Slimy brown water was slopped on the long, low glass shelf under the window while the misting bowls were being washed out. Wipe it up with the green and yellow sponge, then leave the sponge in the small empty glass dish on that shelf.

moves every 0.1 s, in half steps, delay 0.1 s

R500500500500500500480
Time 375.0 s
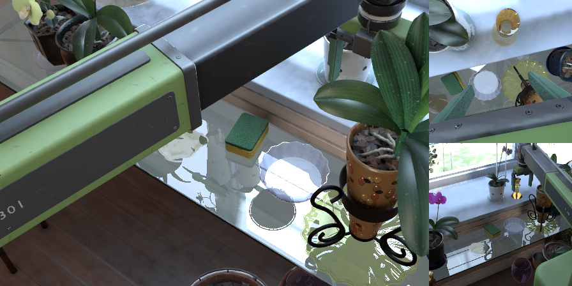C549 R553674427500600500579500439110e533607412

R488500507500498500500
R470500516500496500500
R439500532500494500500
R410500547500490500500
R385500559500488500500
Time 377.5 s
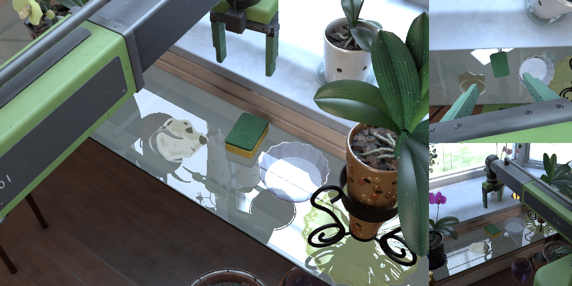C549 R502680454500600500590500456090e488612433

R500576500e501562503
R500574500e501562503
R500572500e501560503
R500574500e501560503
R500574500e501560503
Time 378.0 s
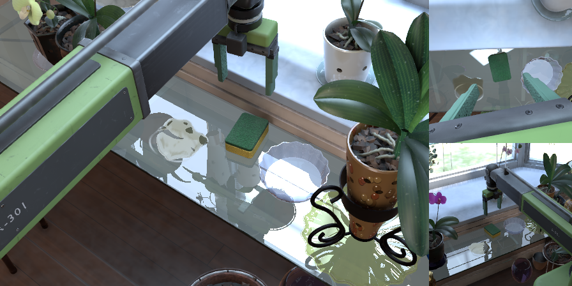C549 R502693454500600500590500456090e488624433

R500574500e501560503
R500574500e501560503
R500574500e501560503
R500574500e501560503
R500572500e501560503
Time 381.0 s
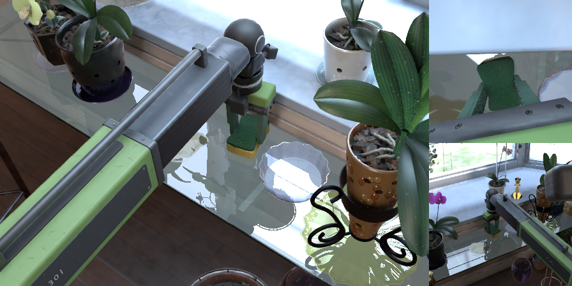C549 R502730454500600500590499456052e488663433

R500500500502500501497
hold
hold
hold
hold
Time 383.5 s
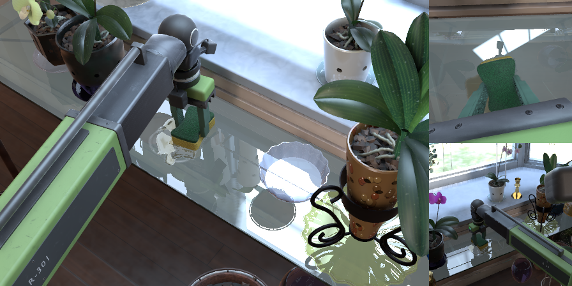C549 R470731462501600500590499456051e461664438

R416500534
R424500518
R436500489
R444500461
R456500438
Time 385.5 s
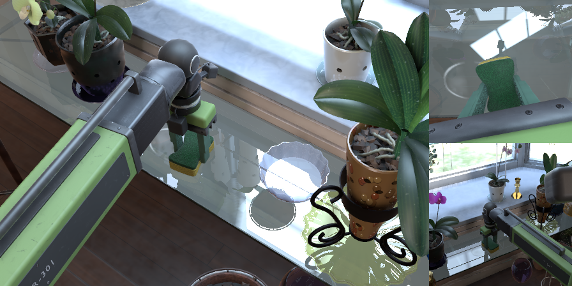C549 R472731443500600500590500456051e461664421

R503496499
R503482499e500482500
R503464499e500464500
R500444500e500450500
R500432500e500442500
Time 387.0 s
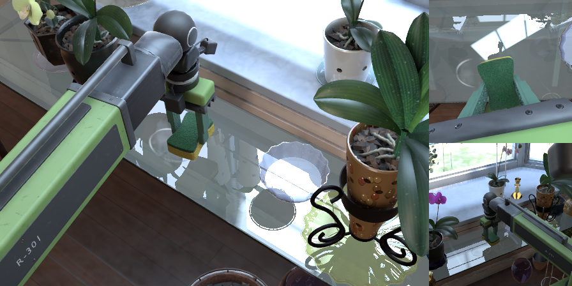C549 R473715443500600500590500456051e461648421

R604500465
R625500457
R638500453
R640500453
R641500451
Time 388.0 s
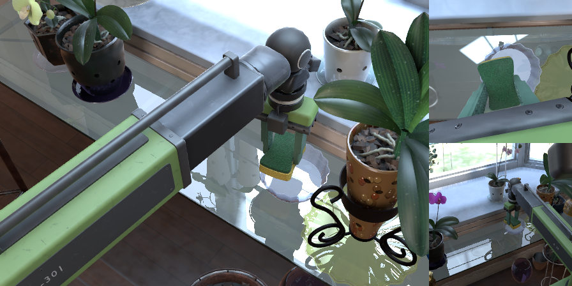C549 R520715427499600500590501456051e501648410

hold
hold
hold
hold
hold
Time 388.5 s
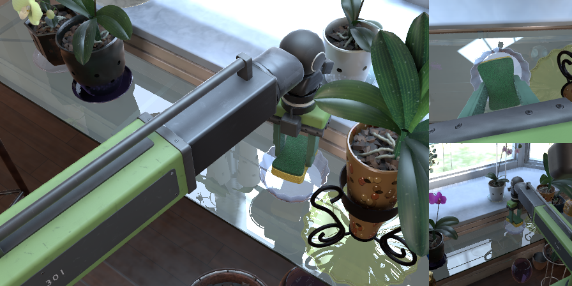C549 R524715426500600500590500456051e506648408

R500510500e500510500
R500526500e500528500
R500546500e500544500
R500562500e500556500
R500566500e500560500
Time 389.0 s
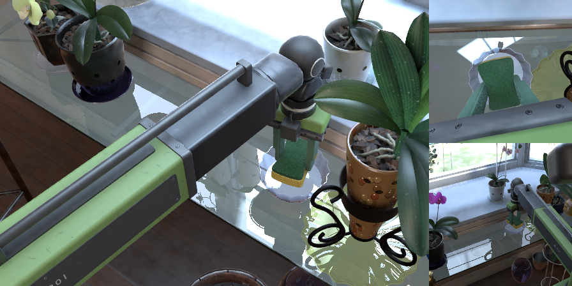C549 R524720426500600500590500456051e506651408

R500560500e500560500
R500544500e500544500
hold
hold
hold
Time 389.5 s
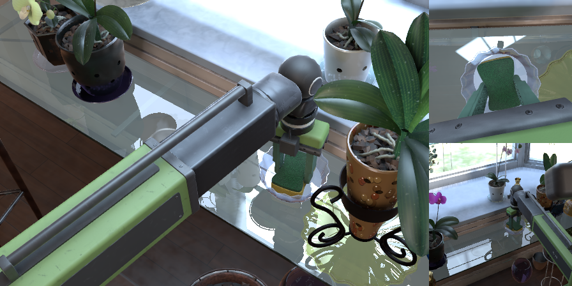C549 R524729426500600500590500456051e506662408

hold
R500500500500500500529
hold
hold
hold
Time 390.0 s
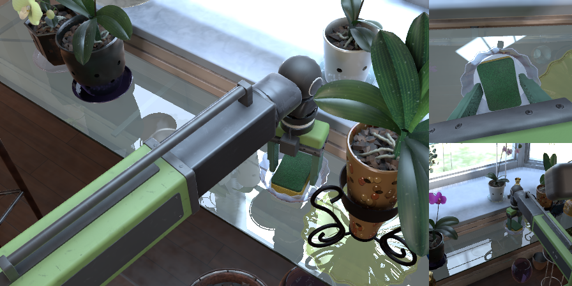C549 R524729426500600500590500456080e506662408

hold
hold
hold
hold
R500496500
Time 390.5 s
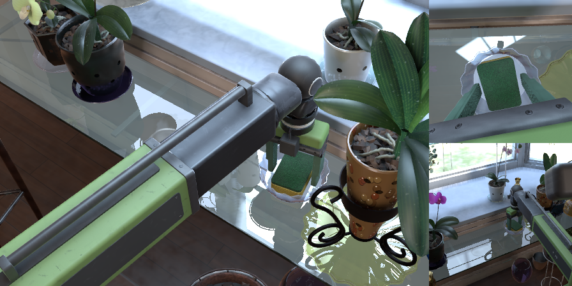C549 R524729426500600500590500456080e506662408

R500484500e500484500
R500466500e500466500
R500448500e500452500
R500432500e500442500
R500426500e500440500
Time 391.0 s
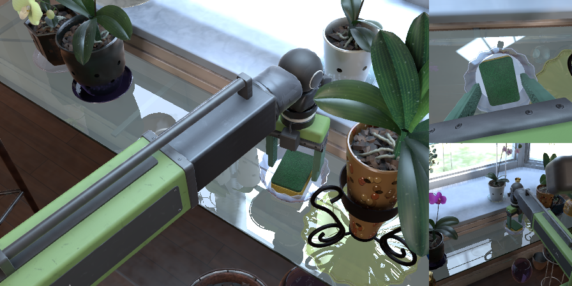C549 R524724426500600500590500456080e506658408

R500426500e500438500
R500426500e500438500
R500428500e500440500
R500436500e500440500
R500452500e500452500
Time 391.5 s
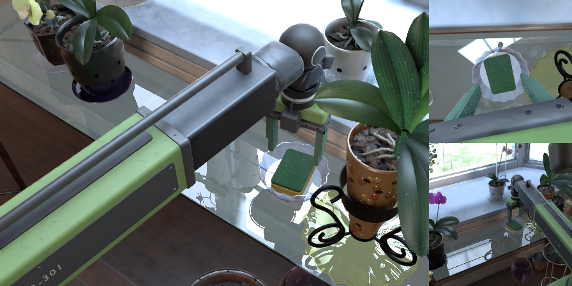C549 R524711426500600500590500456080e506645408

hold
hold
hold
hold
hold
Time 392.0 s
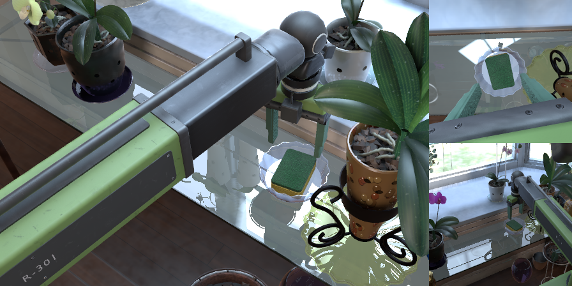C549 R524706426500600500590500456080e506639408

hold
hold
hold
hold
hold
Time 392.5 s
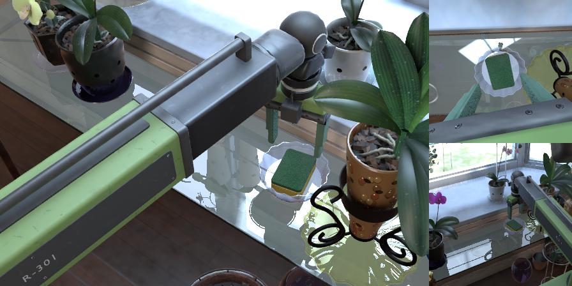C549 R524706426500600500590500456080e506639408

hold
hold
hold
hold
hold
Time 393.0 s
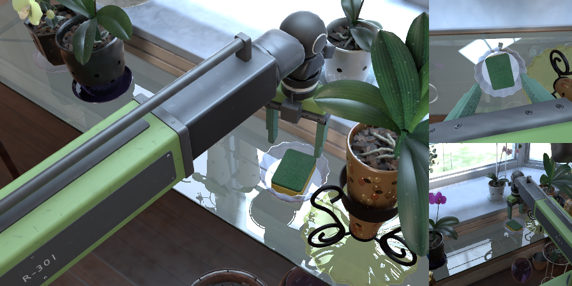C549 R524706426500600500590500456080e506639408

hold
hold
hold
hold
hold
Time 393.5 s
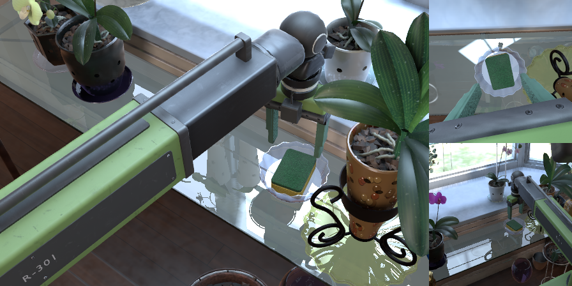C549 R524706426500600500590500456080e506639408

done
